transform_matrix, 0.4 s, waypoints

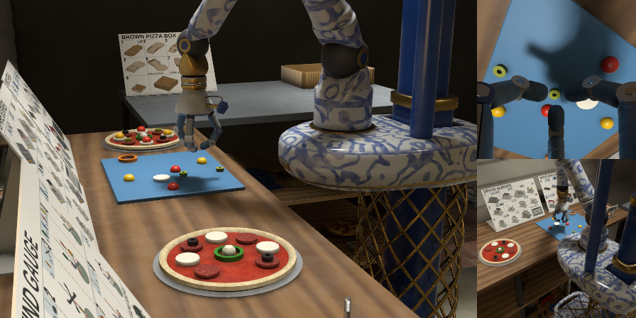R 410 -78 86, 0 -1 -100, 100 2 0, 20, tips 0 -19 133, 15 8 133, -15 8 133. Base. Camera 743 1281 459, -30 -91 -27, -95 31 -1
matrix: -0.024 1.000 0.001 0.410 1.000 0.024 -0.007 -0.078 -0.007 0.001 -1.000 0.086; gripper: 0.020; thumb: 0.000 -0.019 0.133; index: 0.015 0.008 0.133; middle: -0.015 0.008 0.133
base: 0.000 0.000 0.000

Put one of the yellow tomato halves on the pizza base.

matrix: -0.039 0.999 -0.002 0.362 0.999 0.039 -0.001 -0.207 -0.001 -0.002 -1.000 0.070; gripper: 0.038; thumb: 0.000 -0.027 0.132; index: 0.024 0.014 0.132; middle: -0.024 0.013 0.132
